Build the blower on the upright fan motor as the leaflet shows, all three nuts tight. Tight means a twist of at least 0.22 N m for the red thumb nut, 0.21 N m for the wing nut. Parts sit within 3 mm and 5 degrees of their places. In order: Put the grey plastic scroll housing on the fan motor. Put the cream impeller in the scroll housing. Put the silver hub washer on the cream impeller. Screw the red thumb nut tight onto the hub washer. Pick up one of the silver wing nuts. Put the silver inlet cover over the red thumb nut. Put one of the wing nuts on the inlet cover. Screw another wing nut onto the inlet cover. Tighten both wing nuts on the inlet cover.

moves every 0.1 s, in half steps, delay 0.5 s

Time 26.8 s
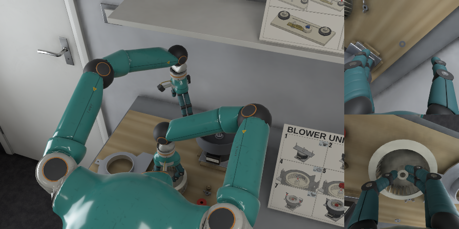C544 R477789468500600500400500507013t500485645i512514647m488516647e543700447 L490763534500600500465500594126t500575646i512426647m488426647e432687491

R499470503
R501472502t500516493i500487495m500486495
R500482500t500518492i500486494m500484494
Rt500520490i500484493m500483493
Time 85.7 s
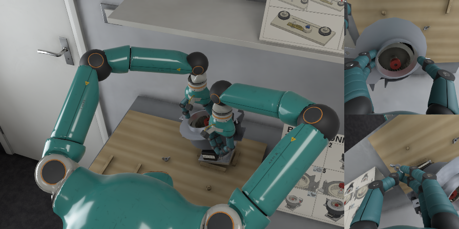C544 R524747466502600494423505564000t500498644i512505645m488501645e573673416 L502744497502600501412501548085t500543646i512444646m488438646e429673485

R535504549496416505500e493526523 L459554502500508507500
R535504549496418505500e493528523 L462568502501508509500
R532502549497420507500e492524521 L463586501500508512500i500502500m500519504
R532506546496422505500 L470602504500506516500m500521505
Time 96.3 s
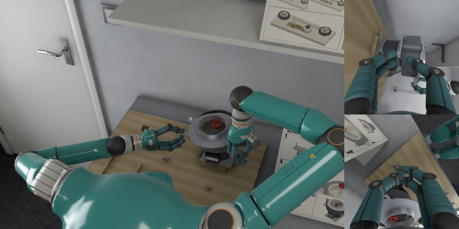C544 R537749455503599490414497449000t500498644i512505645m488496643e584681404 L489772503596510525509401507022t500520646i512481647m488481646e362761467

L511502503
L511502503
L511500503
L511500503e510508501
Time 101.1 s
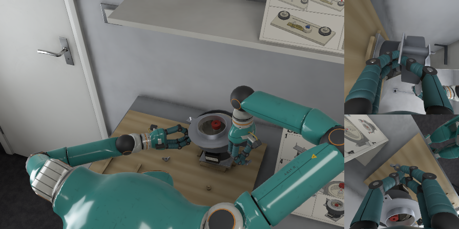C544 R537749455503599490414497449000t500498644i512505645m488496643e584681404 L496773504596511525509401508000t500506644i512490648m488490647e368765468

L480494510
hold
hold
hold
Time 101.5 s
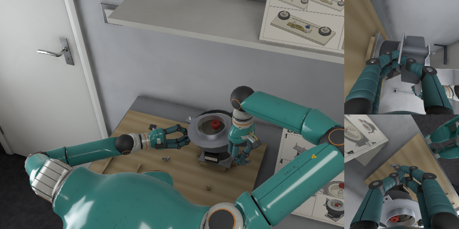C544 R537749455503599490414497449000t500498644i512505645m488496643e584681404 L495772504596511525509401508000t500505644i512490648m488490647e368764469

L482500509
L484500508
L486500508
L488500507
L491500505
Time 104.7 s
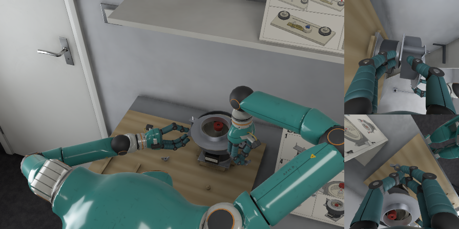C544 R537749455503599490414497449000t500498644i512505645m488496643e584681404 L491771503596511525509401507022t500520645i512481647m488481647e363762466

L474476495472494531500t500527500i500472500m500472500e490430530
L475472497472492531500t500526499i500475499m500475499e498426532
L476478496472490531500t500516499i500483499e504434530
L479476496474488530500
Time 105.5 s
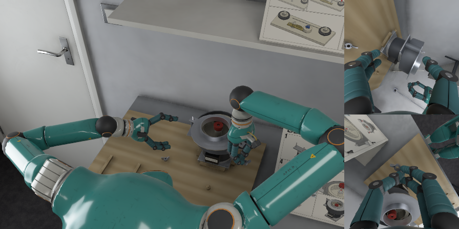C544 R537749455503599490414497449000t500498644i512505645m488496643e584681404 L478764500584549522538416539106t500563646i512439647m488439647e356738475

L509482499472476515500
L509482499473474517500
L509482499473472517500
L511482498475470517500
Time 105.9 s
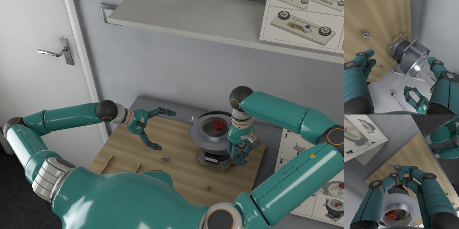C544 R537749455503599490414497449000t500498644i512505645m488496643e584681404 L474759500570568519547435560116t500567645i512434646m488435647e361730481

L511482498475470517500
L509482499477470516500
L509482499478468518500
L509482499481468519500
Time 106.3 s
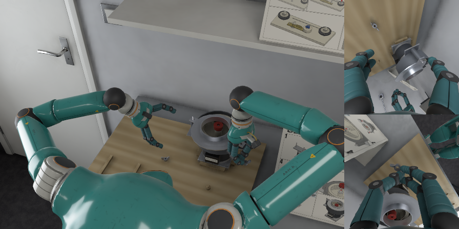C544 R537749455503599490414497449000t500498644i512505645m488496643e584681404 L476756499559580515539455580116t500567645i512434646m488434646e371727488

L511482498481468519500
L511482498481468519500
L509482499484466519500
L509484499486466520500
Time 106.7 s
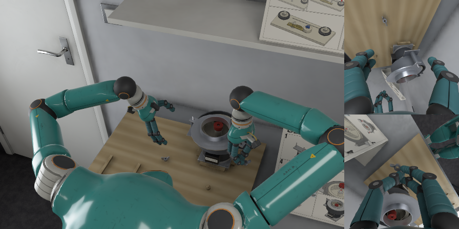C544 R537749455503599490414497449000t500498644i512505645m488496643e584681404 L477752499545588512523475594116t500567645i512434646m488434646e382723493

L509484499486466520500
L511484498488466519500e548466506
L517484497490466518500e546454503
L526486496493466516500e548450499
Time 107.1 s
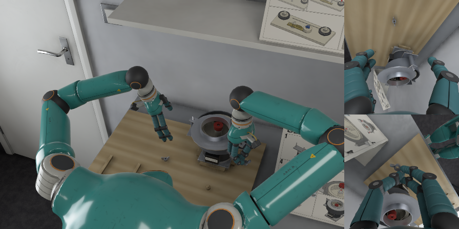C544 R537749455503599490414497449000t500498644i512505645m488496643e584681404 L479748499530595508501492600116t500567645i512434646m488434646e394717496

L539490495494468513500e553450496
L553496496495468508500e562464495
L564498494496468505500
L570500492498470504500
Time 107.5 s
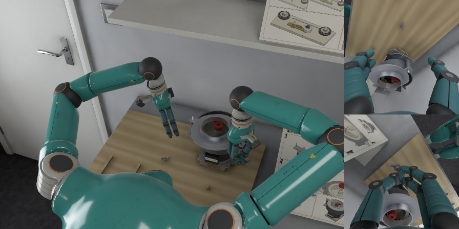C544 R537749455503599490414497449000t500498644i512505645m488496643e584681404 L481745498514599504476500597116t500567645i512434646m488434646e404710498

L572500491499472503500
L572500491499470503500
L570500492499470503500
L570500492499472503500
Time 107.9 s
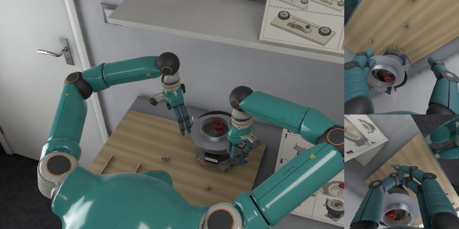C544 R537749455503599490414497449000t500498644i512505645m488496643e584681404 L491743497505600501452501588116t500567645i512434646m488434646e418702497

L561500493499476503500
L551502495501480502500
L533500496501486502500
L515500498500494500500
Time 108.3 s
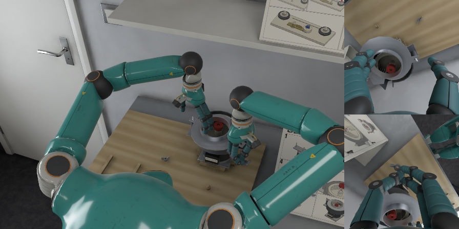C544 R537749455503599490414497449000t500498644i512505645m488496643e584681404 L506743496502600500433501575116t500567645i512434646m488434646e435700493

hold
hold
hold
L500508500
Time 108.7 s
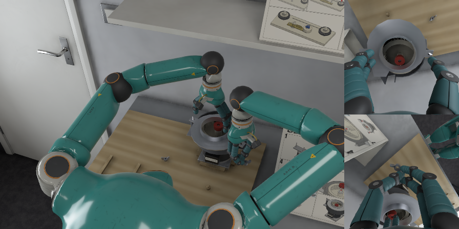C544 R537749455503599490414497449000t500498644i512505645m488496643e584681404 L519743494499600500422499562116t500567645i512434646m488434646e447699487

L500518500
L499530503500502500500
L499538503
L500538500
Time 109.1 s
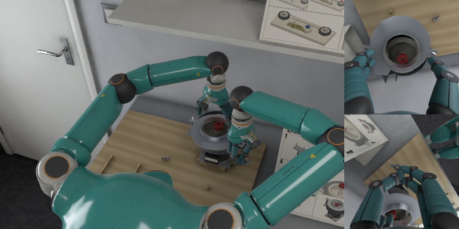C544 R537749455503599490414497449000t500498644i512505645m488496643e584681404 L520743494499600500421499561116t500567645i512434646m488434646e447699487

L500528500
L500516500
hold
hold
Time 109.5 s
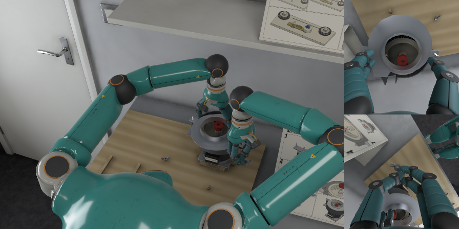C544 R537749455503599490414497449000t500498644i512505645m488496643e584681404 L519748495499600500421500562116t500567645i512434646m488434646e447702488

Lt500495500i500505500m500505500
Li500506500
L500500500t500495500m500505500
Li500505500m500505500
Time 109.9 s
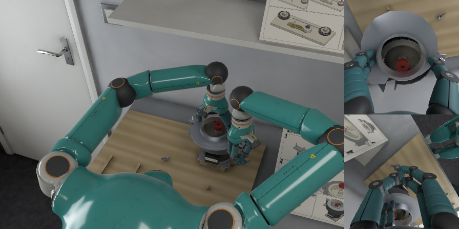C544 R537749455503599490414497449000t500498644i512505645m488496643e584681404 L519753495499600500421500562116t500567645i512434646m488434646e447704488

Lt500498500i500506500m500505500
Lt500498500i500506500m500505500
Lt500497500i500506500m500505500
Lt500498500i500501500m500506500
Li500503500m500502500
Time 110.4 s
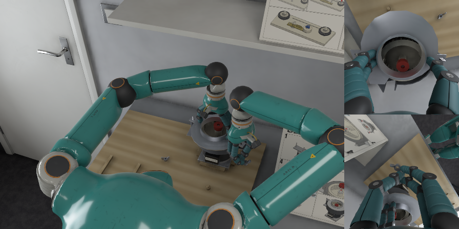C544 R537749455503599490414497449000t500498644i512505645m488496643e584681404 L519753494499600500421500562105t500562646i512440646m488440646e447704488

Lt500493501i500506501m500505501
Lt500487501i500511501m500509501
Lt500485501i500512501m500511501
Lt500484501i500513501m500513501
L500496500
L500494500
L500488500t500484501
L500484500
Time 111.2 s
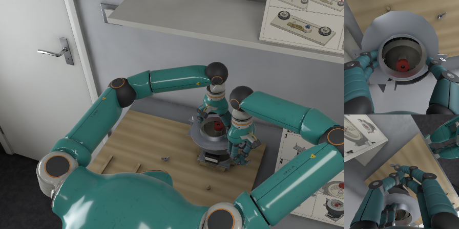C544 R537749455503599490414497449000t500498644i512505645m488496643e584681404 L519753494499600500421499562096t500559645i512446646m488445647e447704488

L500480500
L500480500
L500482500
L500484500
hold
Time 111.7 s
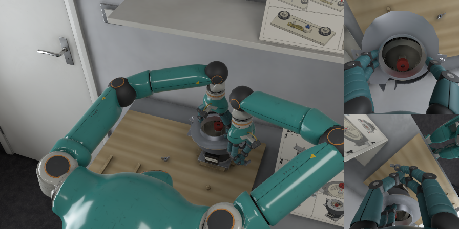C544 R537749455503599490414497449000t500498644i512505645m488496643e584681404 L519751495499600500421499562096t500559645i512446647m488445647e447703488

hold
hold
L504500507500492500500
Rt500517491i500476485 L510500513500482500500
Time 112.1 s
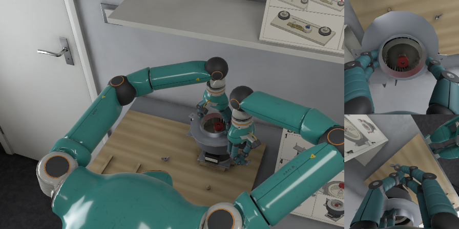C544 R537749455503599490414497449000t500498644i512505645m488496643e584681404 L519748494499600500421500562096t500559645i512446647m488445647e447701487

L512500516500474500500
L513502518502472499500
L511502519503474501500
L509500515501478502500
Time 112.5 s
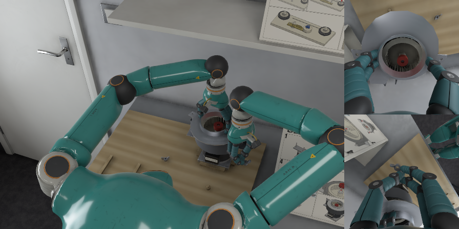C544 R537749455503599490414497449000t500498644i512505645m488496643e584681404 L520747495499600500421500561096t500559645i512446647m488445647e447701487

L508498509500486500500
hold
L500500500
hold
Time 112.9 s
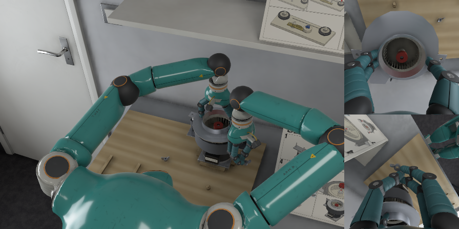C544 R537749455503599490414497449000t500498644i512505645m488496643e584681404 L522747498499600500411499545096t500559645i512446647m488445647e451700485

hold
hold
L499500498
hold
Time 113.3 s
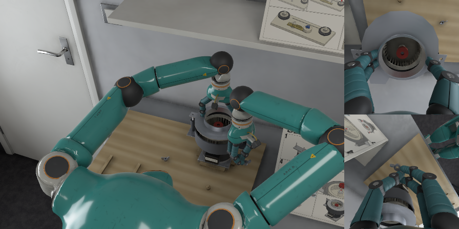C544 R537749455503599490414497449000t500498644i512505645m488496643e584681404 L523747500499600500407499538096t500559645i512446647m488445647e452700484

L499502498
L499506498
L500508500
L500510500
L500510500
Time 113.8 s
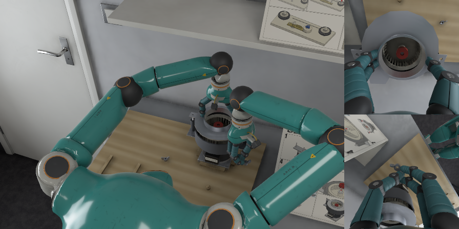C544 R537749455503599490414497449000t500498644i512505645m488496643e584681404 L523748500499600501407499538096t500559645i512446647m488445647e452700484

L500510500
L500510500
L500510500
L500510500
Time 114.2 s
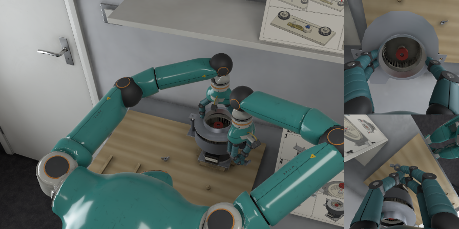C544 R537749455503599490414497449000t500498644i512505645m488496643e584681404 L523749500499600501407499538096t500559645i512446647m488445647e452701485

L500510500
L500508500
hold
L500502500500500500500
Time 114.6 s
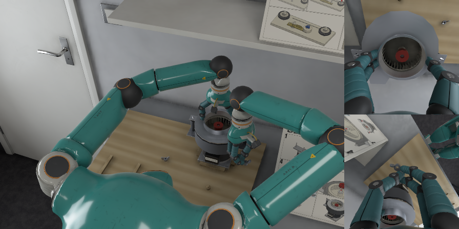C544 R537749455503599490414497449000t500498644i512505645m488496643e584681404 L523752500499600500407499538096t500559645i512446647m488445647e451703485

hold
hold
L500500500
hold
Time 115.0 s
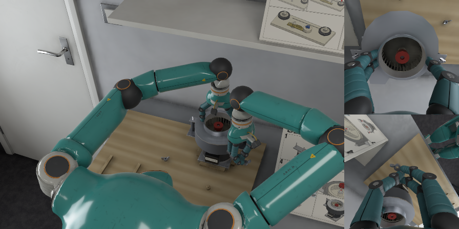C544 R537749455503599490414497449000t500498644i512505645m488496643e584681404 L523753500500600500407499538096t500559645i512446647m488445647e451703485

hold
hold
Lt500490501i500508500m500507500
Lt500498500i500501500m500501500
Lt500501500i500499500m500499500
Lt500503500i500498500m500498500
Lt500503500i500497500m500497500
Lt500505500i500493500m500494500
Li500492500m500493500
Lt500502500i500494500
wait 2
Lt500499500
hold
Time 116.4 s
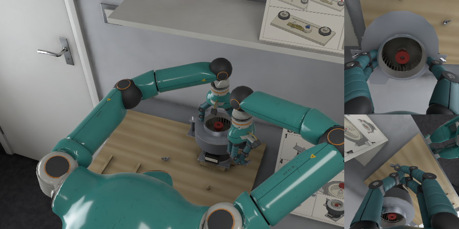C544 R537749455503599490414497449000t500498644i512505645m488496643e584681404 L523753500499600500407499538108t500565645i512440647m488440647e451703485

L500494500
L500480500
L497468499
L493466500
L483470499500502500500t500493500i500507500m500507500
L464476498499506498500t500488500i500512500m500512500
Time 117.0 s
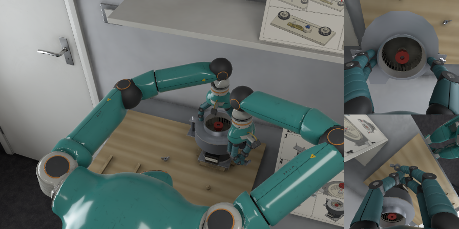C544 R537749455503599490414497449000t500498644i512505645m488496643e584681404 L523753500499600500407499538112t500565645i512436647m488436647e451703485

L452486498499508498500t500489500i500512500m500512500
L455494499500506500500t500492500i500512500m500512500
L458498500498506501500t500495500i500512500m500512500
L451500500498508501500t500496500i500512500m500512500
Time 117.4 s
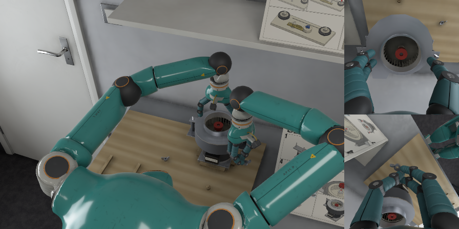C544 R537749455503599490414497449000t500498644i512505645m488496643e584681404 L521746500499600501408499538109t500564645i512437647m488438647e450700486

R502500511500496500500 L442500500498508501500t500494500i500512500m500512500
R501498537500488500500 L436498502500508500500t500492500i500512500m500512500e436494518
R502498564498480501500 L436498502500510500500t500491500i500512500m500512500e431482514
R505496588499472503500 L437502501498510501500t500491500i500512500m500512500e435486512
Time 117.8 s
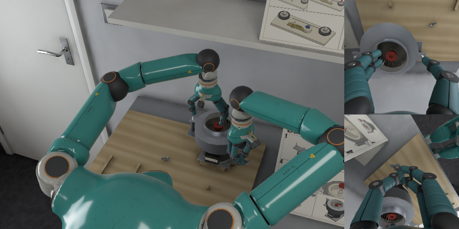C544 R537749455503599490414497449000t500498644i512505645m488496643e584681404 L512744499500600500410500543082t500552645i512453647m488453647e439699491

R507498601499468503500 L441508499498508501500t500488500i500512500m500512500
R508496605499466503500 L447512497500508500500t500488500i500507500m500506500
R506496602501468502500e451516562 L452516498500508500500t500488500i500505500m500505500
R504498584501474502500e453512554 L458524497498506501500t500488500i500504500m500504500
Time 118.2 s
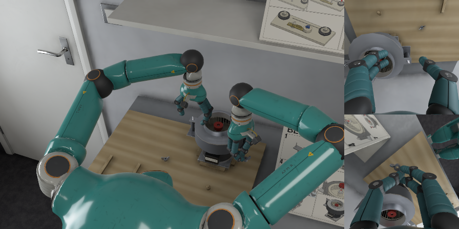C544 R537748462503599490419496442000t500498644i512505645m488496643e581682409 L498743499501600501413500549060t500544645i512467647m488467647e425698495

R504498561501480502500 L462528495498504501500t500499500i500502500m500502500
R503502528 L466534495498506501500t500496499i500506499m500506499
R502498508 L472532496500506500500t500496500i500501500m500501500
L476534496500506500500t500494499i500503499m500503499
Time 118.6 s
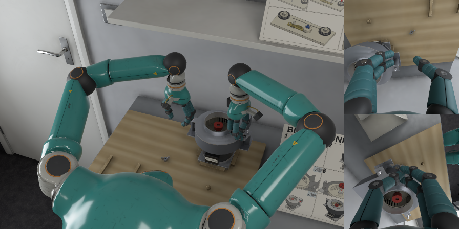C544 R538748485503599489436493424000t500498644i512505645m488496643e572686424 L486746499500600501416500555037t500531645i512477647m488477647e413698497

R500500500502500499500 L482536497500504500500t500500501i500499500m500499500
L490538499500504500500t500499500i500501500m500501500
R500500500 L495538499500504500500t500495499i500504499m500504499
L497538499500506500500t500499500i500499500m500499500
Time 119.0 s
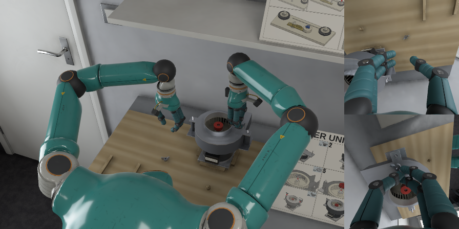C544 R539748493503599489443493418000t500498644i512505645m488496643e568688430 L479753498500600500419500558026t500525645i512481646m488481646e405702497

L499540498t500500501
L499540498500504500500i500497501m500497501
L499538498500506500500
L499536498
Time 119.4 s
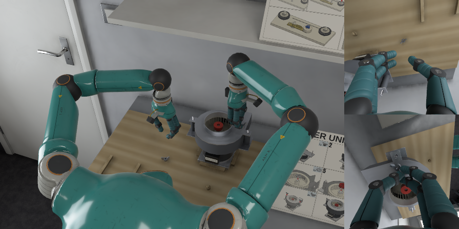C544 R539748493503599490443494418000t500498644i512505645m488496643e568688429 L476761497500600500421500561022t500522645i512482646m488482646e402706497

L500536500500504500500e500530500
L502536499
L502534499500502500500
L504532500
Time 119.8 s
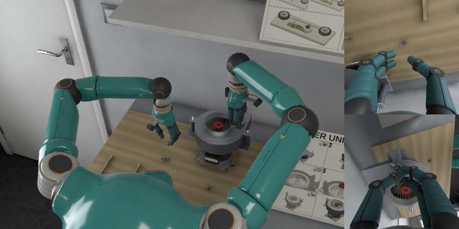C544 R539747492503599490443494418000t500498644i512505645m488496643e568688429 L476769497500600500423500564024t500522646i512481646m488480646e402711498

L504530500500502500500
L504528500
L504526500
L503522501
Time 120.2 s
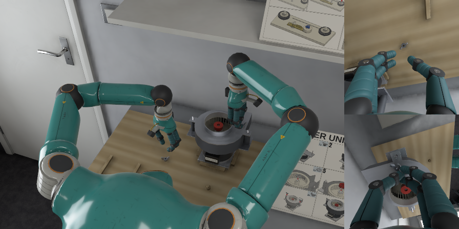C544 R539747492503599490443494418000t500498644i512505645m488496643e568688429 L476777497500600500424500566024t500522646i512480647m488480647e402716498

L503516501
hold
hold
hold
